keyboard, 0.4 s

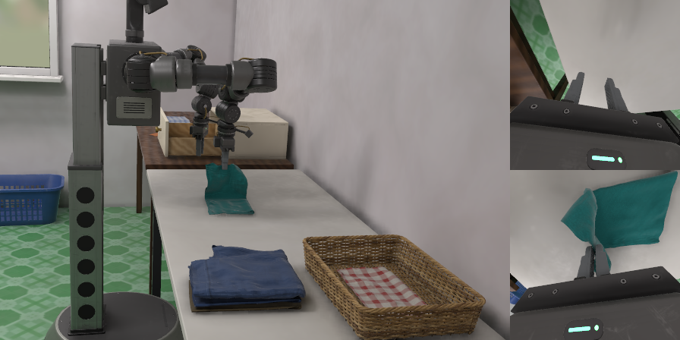R -83 529 2143, -2 100 9, 22 10 -97, 6. L -208 565 2509, 0 100 -1, -13 -1 -99, 39. Base. Camera 666, 1 24 97, 100 -6 0

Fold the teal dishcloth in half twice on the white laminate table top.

R> d1 f2 s8 i2 x1
